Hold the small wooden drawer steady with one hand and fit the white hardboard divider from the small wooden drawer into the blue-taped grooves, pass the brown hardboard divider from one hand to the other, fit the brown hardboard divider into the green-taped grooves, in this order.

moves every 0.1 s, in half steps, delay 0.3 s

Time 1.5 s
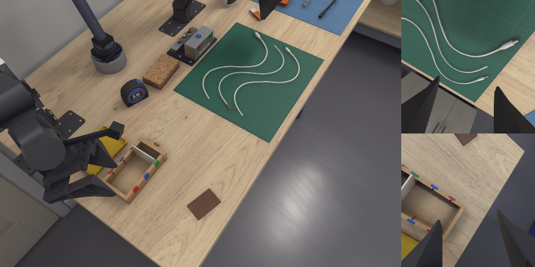C559 R453652313539589477519468407075 L547652440513591460547530583075

hold
R501500502498498501500 L497500497500502500500
R501500502496494501460 L491502490498504501460
R502500506493486504460 L482504478497508503460
R503500510488478508470 L470508465493514506470
R504498514482468511500 L459510447489522507500
R506498515476458513500 L451512432486526510500
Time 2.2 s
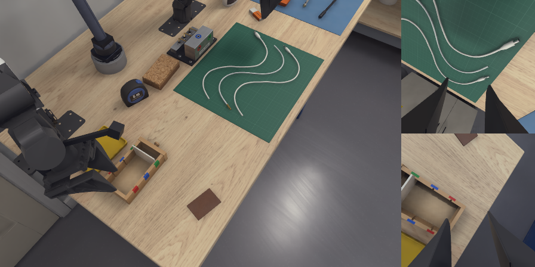C559 R453652313539589477520468407041 L547652439512591460548530582041

R504498515473452516500 L444512424484530510500
R503500518472448518500 L443512418482532511500
R503500518470448518500 L440514417483532513500
R503502518470446518500 L440514417481532513500
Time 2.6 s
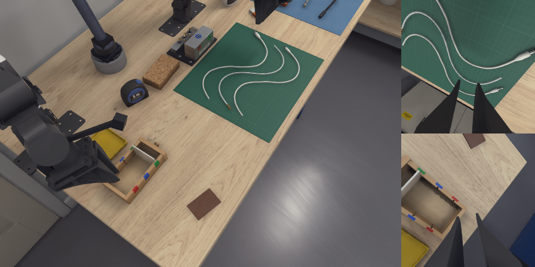C559 R454652315539589476533462414022 L541654432504590456555534576022

R503504518470446518500 L440516417481532513500
R503504518470446518500 L440516417481532513500
R505504517467446517500 L440516415481532513500
R504504515467446517500 L438514415481532513500
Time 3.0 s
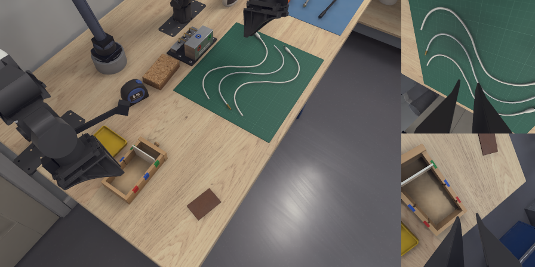C559 R455651318539589475555456429022 L531656421491587451564543564022

R506504513467446517500 L437512413481532513500
R508504512467446515500 L438510415481532513500
R508504512467448515500 L440508415481532513500
R507506511467448515500 L440508415479530514500
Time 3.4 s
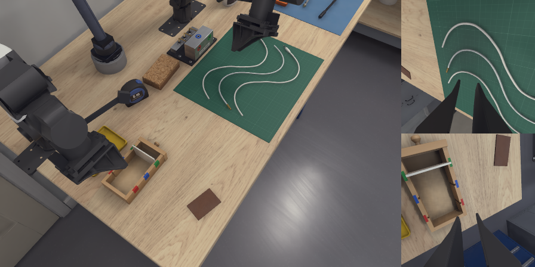C559 R456652322538588473574453452022 L522660410476582448571551549022

R507508511467448515500 L440510417479532514500
R507508511467448515500 L440510417479532514500
R509510510467448515500 L440510417479532514500
R509512510467448515500 L441510419479534514500
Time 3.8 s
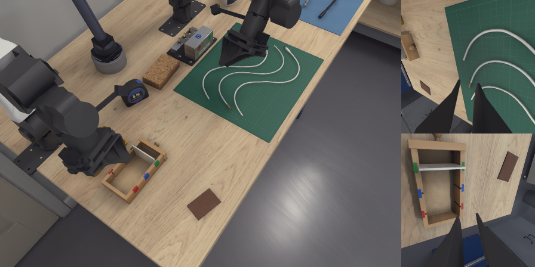C559 R457653326539588472586454478022 L512662398463577448574559533022

R509514510467448515500 L439510419479534514500
R509516510467446515500 L437510422479534514500
R509516510467446515500 L437508422481534513500
R509518510467446515500 L437508422481534513500
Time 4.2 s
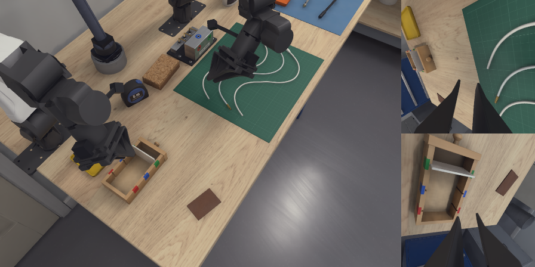C559 R458655329540586470591459506022 L504664386450570450574565517022

R509518510466448513500 L437508422481534513500
R509518510466448513500 L434510425481536515500
R509518510466448513500 L433512429483536515500
R510518508466450513500 L434512431484536517500
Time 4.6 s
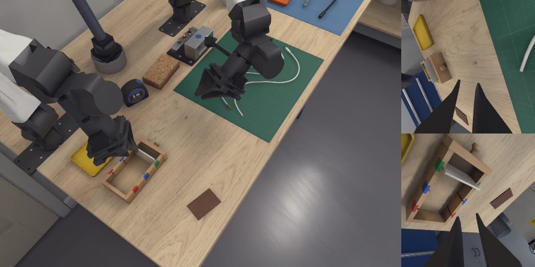C559 R459657332542585469589469534022 L495666374438563454571570500022

R512518507468452513500 L436510439486534516500
R512518505470454512500 L439508444488532516500
R511514503472458510500 L446506454490528515500
R511512501475464509500 L453506463493524514500
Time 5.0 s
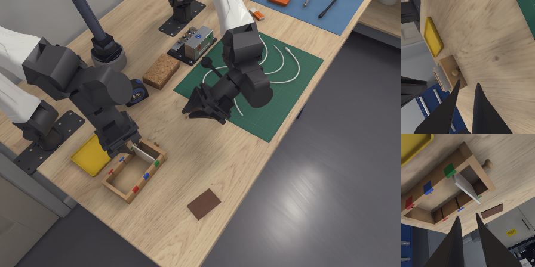C559 R460661335544584469579480558022 L486669362427556460566573482022

R511510501479470508500 L460506474495520512500
R508508500481474505500 L468504480497518511500
R506506500485480504500 L474502486498514509500
R506504498488484503500 L481502493500512508500
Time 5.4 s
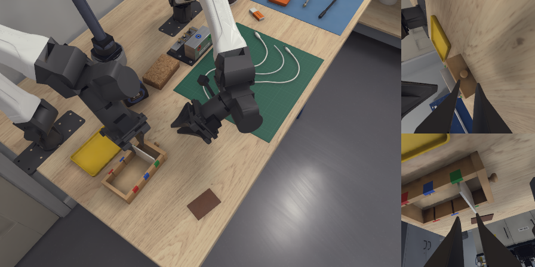C559 R461663337546583469566492574022 L479670353420550467559574469022

L486500502
R505500495494494500500 L491500505
hold
hold
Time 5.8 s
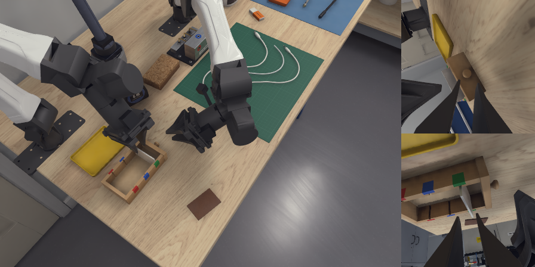C559 R462664338546583468559498581022 L475671349417547471555575464022

L495500503499502502500
R506502498498498499500 L488502495495502503500
R508506500499496498500 L480506489490502503500
R510510499499494498500 L471506479485504504500
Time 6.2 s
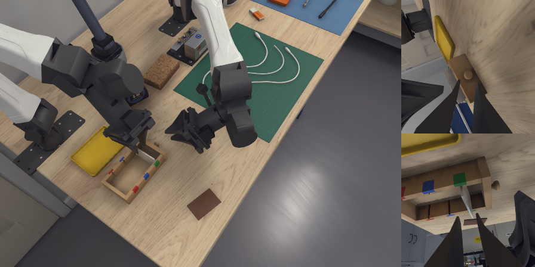C559 R462665338547583468557499582022 L475671350416546472554576464022

R512514497499492498500 L466506474481506505500
R514514498499492496500 L466504474
R514514498499492496500 L467504478485504504500
R514514498 L473504483
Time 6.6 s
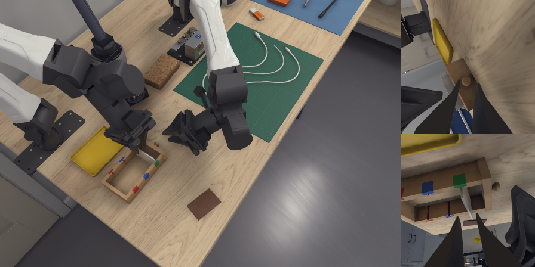C559 R462666338547583468557500582022 L472673349415545473553576462022

R512516499 L479502483492500502500
R510518499 L485498483
R508518500 L491496488496498501500
R508516500 L494496491
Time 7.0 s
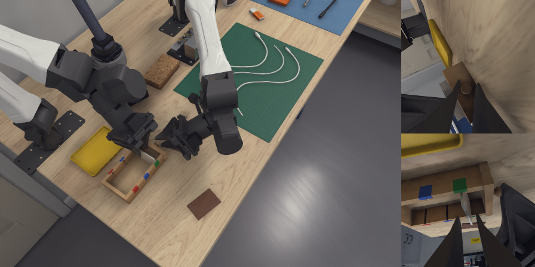C559 R463668337547582469555500584022 L467676347414543473551574456022

R510512499 L494496493
R508508500
hold
hold
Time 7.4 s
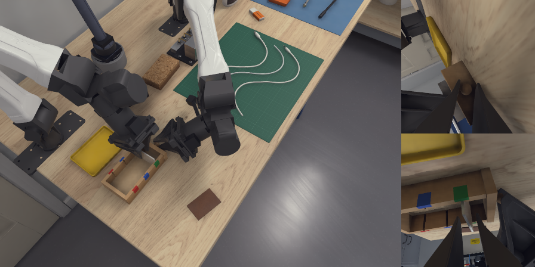C559 R463671337548582469554500584022 L466676346414543472551574456022

R506500500 L497496497498500499478
hold
hold
hold
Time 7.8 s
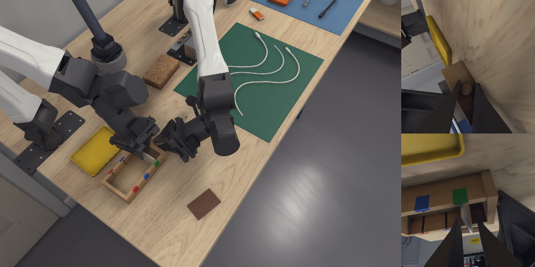C559 R463672337548582469554500584022 L466676346414542471551574456022

R504500501499498498478
hold
hold
hold
hold
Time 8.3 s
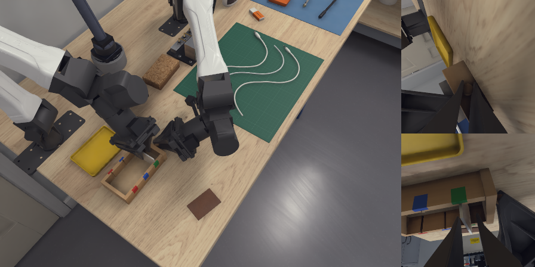C559 R464672337548582469554499584011 L466675346414542472550574456014

hold
R501496502500498500500
R497492503
R496484501501498502500
R496474501
R496468501
R495464503
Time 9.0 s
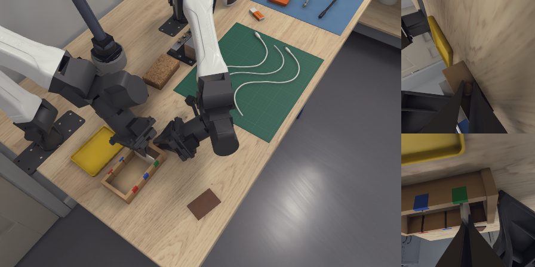C559 R464671337549582469554500584002 L466675346414542472551574456014

R494462502
R492462500501498504500
R485468492505498509500 L501498496498500499500
R479476485508498512500
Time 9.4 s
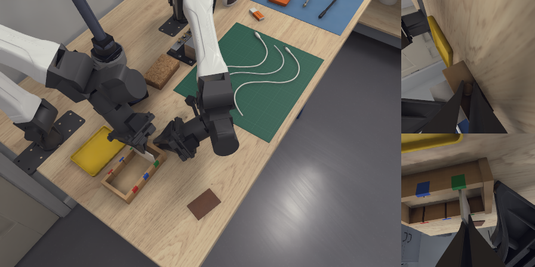C559 R464666337549582469554500584002 L466675346414542472551574456014

R469488477511498518500
R463498479512496520500
R464504483512494520500
R467506486
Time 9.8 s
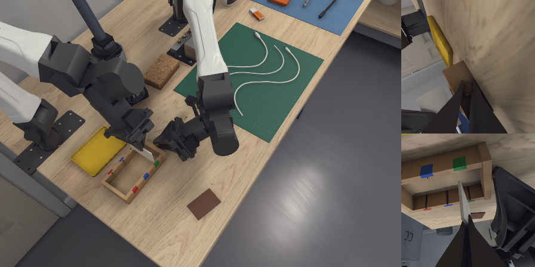C559 R463661335548582469555499583002 L466676346414542472551574456014

R475508492508492512500
R482510495506494509500
hold
R494506500
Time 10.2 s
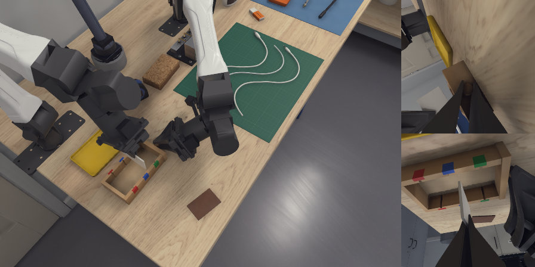C559 R459661331541587472556500583002 L466676346414542472551574456014

hold
hold
R500508500
R504512499499498498500
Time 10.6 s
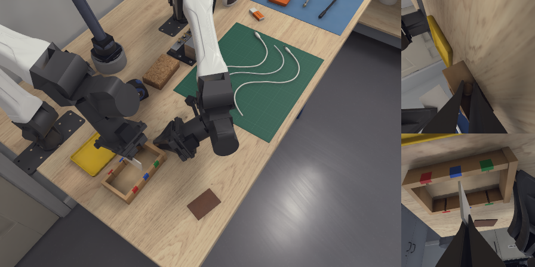C559 R458662330540588474555500584002 L466676346414542471551574456014

R505518497
R509518495
R516510491498498494500
R522502490498498492500
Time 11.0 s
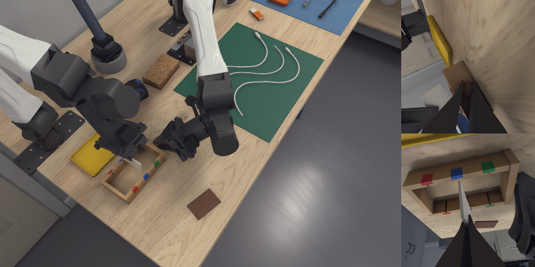C559 R457663330539589475554500584002 L466676346414542471551574456014

R523496492
R519496493
R515494494
R512494491497498495500
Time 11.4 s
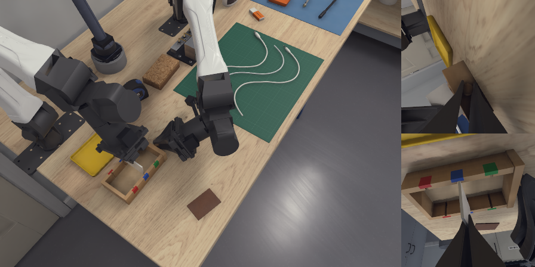C559 R458665329540588474555500584002 L466676346414542471551574456014

R510494489
R507496488
R507496486495500495500
R507496486
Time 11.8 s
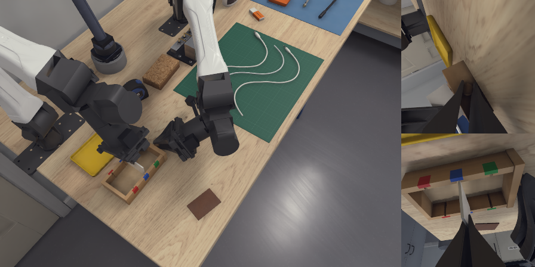C559 R459665329540588475554500584002 L466676346414542471551574456014

hold
R511496489
R512496492497498495500
R515496496
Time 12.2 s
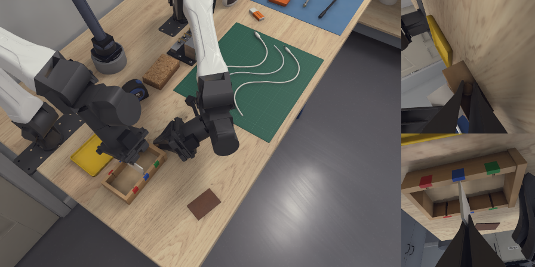C559 R458665328540588474554500584002 L466676346414542471551574456014

hold
R515494496497498495500
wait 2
R512492492494500493500
R511492493494502491500
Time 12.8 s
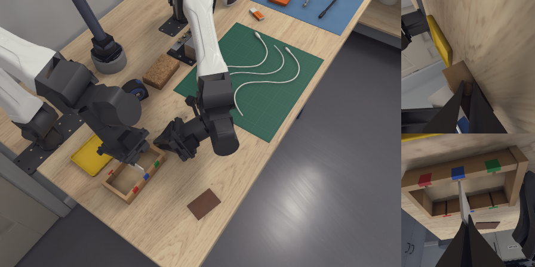C559 R459665328540588474554500584002 L466676346414542471551574456014

R511492493491502490500
hold
R511496493492504488500
R509496494492504488500
R509498495492504488500
R509500495493502489500
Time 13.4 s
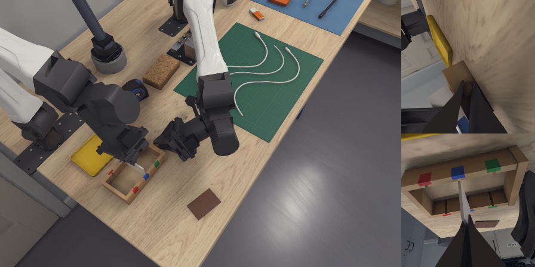C559 R459664328542587473554500584002 L466676346414542471551574456014

R509500495493502489500
R509500494
R509500494
R509498494496502493500
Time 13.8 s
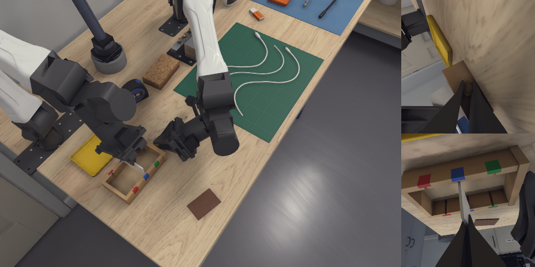C559 R459665328544585471554500584002 L466676346414542471551574456014

hold
hold
R507498496496502493500
R505502497494502491500
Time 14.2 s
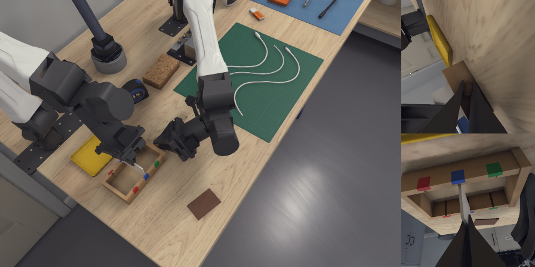C559 R458666328546584470554500584002 L466676346414542471551574456014

R505508497
R503514495494502491500
R503520495
R503524495
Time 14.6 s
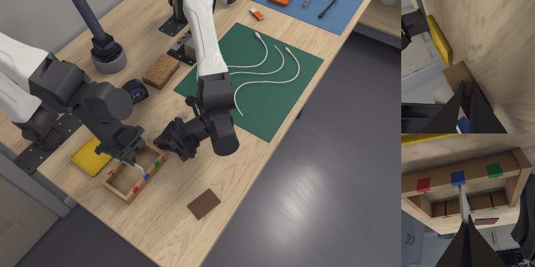C559 R458666328547583470554500584002 L466676346414542471551574456014

R503524497497502497500
R501522498498502501500
R499518498
R498516499501502502500
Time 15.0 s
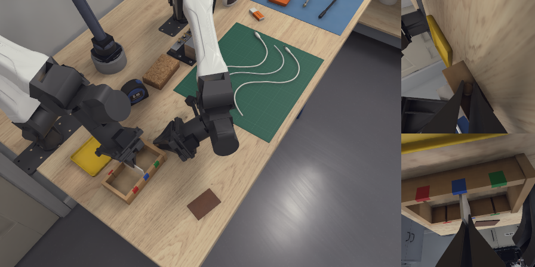C559 R458669329549581468554500584002 L466676346414542471551574456014

hold
hold
R498508501501500502518
R498506501500500500500
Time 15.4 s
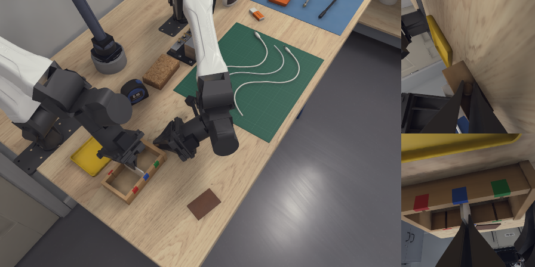C559 R458672328549581468554501584002 L466676346414543471551574456014

R500502500 L500498500
R502494499 L500498500500500500510
R504484499 L504496501500500500508
R504476499 L509494502
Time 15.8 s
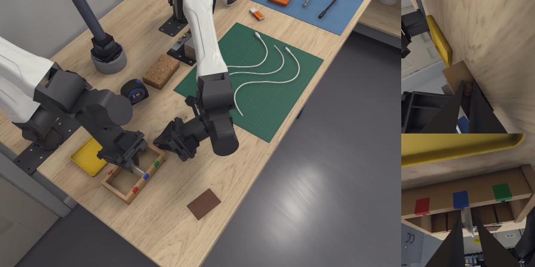C559 R457673329548582468554501584020 L466676346414543471551574456013

R502468499 L516486506
R498464501 L522476511
R498466499501496504500 L526458514498498499500
R500468494501490504540 L526436512493498498540
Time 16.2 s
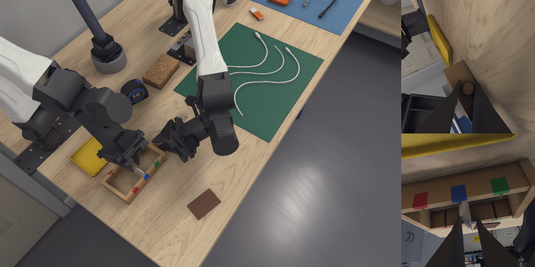C559 R459670328549581468554501584020 L467675346414543471551574456021

R508472485501478504540 L517404508486494493540
R520474476501464504530 L509380502477490490540
R533476468501452504500 L499362498471484485526
R544476465501442504500 L492352488464480483500
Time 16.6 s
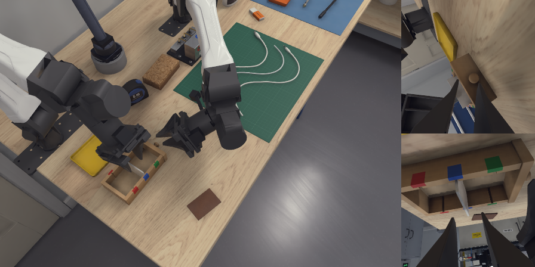C559 R460665327550580467554500584047 L470669347415543469553573456037

R551478466501434504500 L490354478459476480500
R553482467501430502500 L488360470457472480500
R554488471501428502500 L489372468455470479500
R555496475501428502500 L491384465455468479500
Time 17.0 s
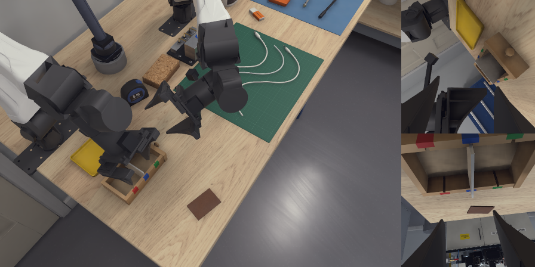C559 R465660320554581476540501592066 L470649349419543459559563449075

R558504478501428502500 L493400465453468480500
R559510482501428502500 L495416464453468480500
R558518486500428500500 L496436464453468480500
R559524488502430499500 L496450464451468478500
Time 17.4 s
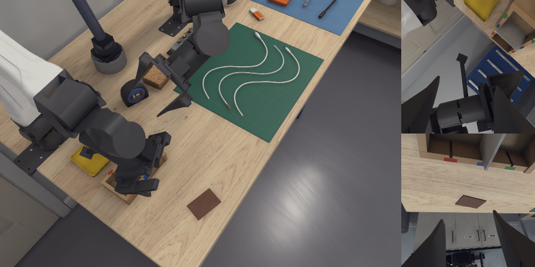C559 R474658314558581491512502599066 L466630347428540443570546445075

R560532492502430499500 L496466464449468479500
R561538494502432499500 L496476464447468479500
R557542497502434499500 L498486463445468480500
R551544499502438499500 L501488465445470482500
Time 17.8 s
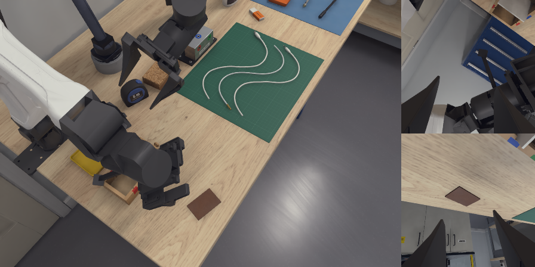C559 R483661309557582509482503598066 L464624345439535428580529447075

R544540501502444499500 L503488466448472483500
R536536505502452499500 L504484468450476484500
R525528508502460501500 L507478471457480485500
R517522508502470501500 L508476477463484487500
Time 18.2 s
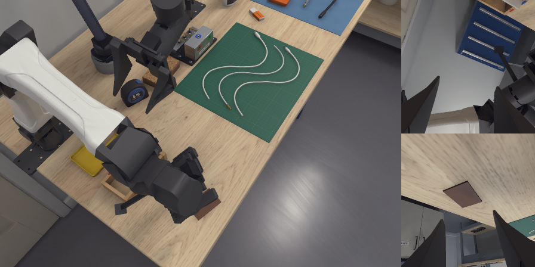C559 R493667306553582524455503589066 L461627343451526417587512453075

R508514508502478501500 L507474481471488491500
R504510507502484501500 L507478486478490494500
hold
hold
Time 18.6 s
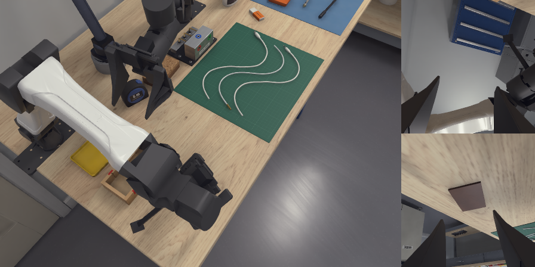C559 R498671306548582532440503580066 L460629341459516410591500459075

hold
L503490497493498498500
R500502506
hold
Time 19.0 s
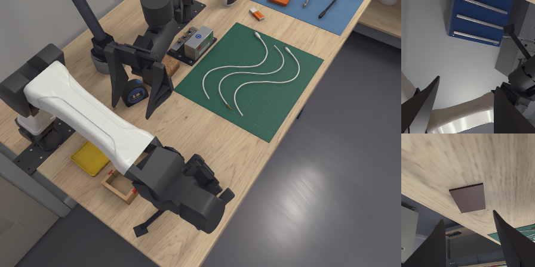C559 R498672306546582535436503577066 L461627340462511408592497462075

R502502506
R506510507
R511518510503500497500
R514526515505500497500
R517530516505500497500
